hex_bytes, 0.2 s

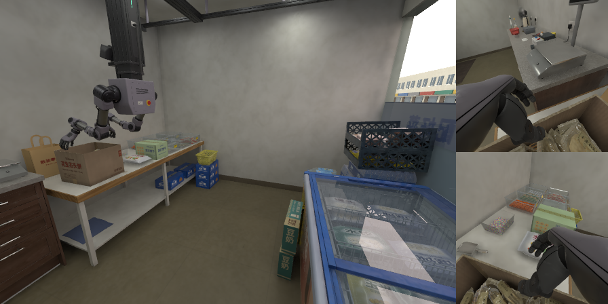R -1273 382 1921, -43 90 2, 32 13 94, 58, tips 15 11 124, 24 83 125, 5 85 125, -15 92 122, -37 90 109. L -1391 399 1554, -35 91 23, 33 -11 94, 52, tips 15 -14 125, 23 -80 126, 5 -80 126, -14 -82 122, -35 -81 110. Base. Camera 651, 0 27 96, 100 -1 0

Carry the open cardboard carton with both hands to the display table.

7A685F6268008008003C57FF7CC8048068328008008248017FC81B8007F781E7EE79B79662780080080044B80384B8038077B48028007B38027F87B28007EA7BF7F4800800800
